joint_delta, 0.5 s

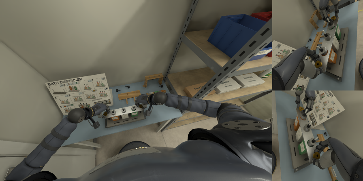R joints 24 50 -61 122 32 -53 22, 397 -120 140, 0 -1 -100, 72 70 -1, 21, tips 16 28 125, 23 63 125, 6 65 125, -10 40 65, -22 39 58. L joints 5 42 -35 121 37 -60 -1, 398 142 139, 0 1 -100, -70 72 0, 19, tips 17 -31 124, 24 -65 124, 6 -66 125, -9 -40 61, -21 -40 55. Torso joints 922. Base. Camera 121 -17 763, 56 -13 -82, -23 -97 0

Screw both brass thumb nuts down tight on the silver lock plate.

R366310581525126142936483t500514496i500494499m500493498r500500495l501501496 L508508497492531514470485t497493498i500501500m500505498r500499496l500499496 B500500500
